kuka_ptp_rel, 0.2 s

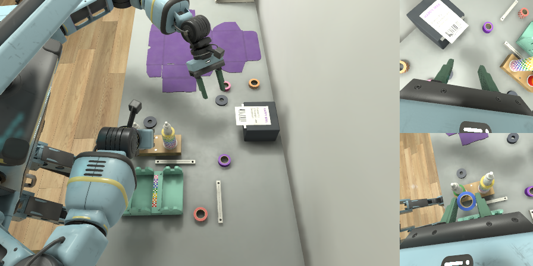R joints 145 34 -109 125 -76 39 -2, 401 0 165, 3 58 -81, 100 -5 1, 41. L joints 125 49 -97 91 -73 53 -25, 621 196 120, 27 -50 -82, -88 -48 0, 58. Torso joints 349. Base. Camera 574 -431 882, 0 52 -85, 100 -1 -1

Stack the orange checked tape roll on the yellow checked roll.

R: PTP_REL {A1 0.87, A2 -0.46, A3 1.40, A4 2.16, A5 0.88, A6 0.45, A7 1.11}
R: GRIP(35.7)
L: PTP_REL {A1 -1.12, A2 -1.83, A3 -1.27, A4 -7.59, A5 -0.68, A6 -2.07, A7 1.00}
SET_torso({t1 0.9})
